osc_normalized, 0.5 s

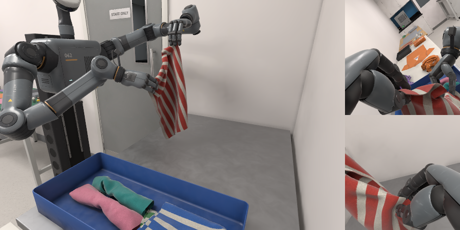R 511 48 1115, 15 85 -50, 99 -17 1, 0, tips 18 45 120, 24 58 124, 6 58 123, -13 54 121. L 560 149 1288, 3 -38 -92, -7 92 -38, 0, tips 17 -40 123, 24 -56 124, 6 -55 124, -13 -51 121. Base. Camera 975 -640 1260, -45 83 -32, 88 47 0

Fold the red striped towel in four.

[-0.018, -0.091, -0.020, -0.020, 0.010, 0.016, 1.00, 0.000, 0.000, 0.000, 0.000, 0.000, 0.000, 0.000, 0.000, 0.000, 0.000, 0.000, 0.000, 0.000, 0.000, 0.000, 0.000, 0.000, 0.000, 1.00, 0.000, 0.000, 0.000, 0.000, 0.000, 0.000, 0.000, 0.000, 0.000, 0.000, 0.000, 0.000, 0.000, 0.000, 0.000]
